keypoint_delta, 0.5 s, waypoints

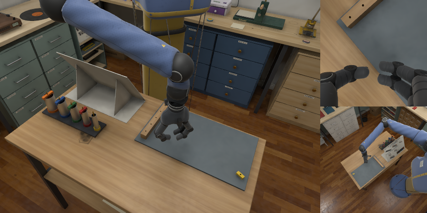R 71 740 581, -1 100 0, 94 1 35, 18, tips 0 -21 158, 15 20 160, -15 19 160. Base. Camera 853, 2 70 72, 100 -3 0

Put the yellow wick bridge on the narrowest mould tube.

R674525426510500495495500505i500500500m500499500 B500500500
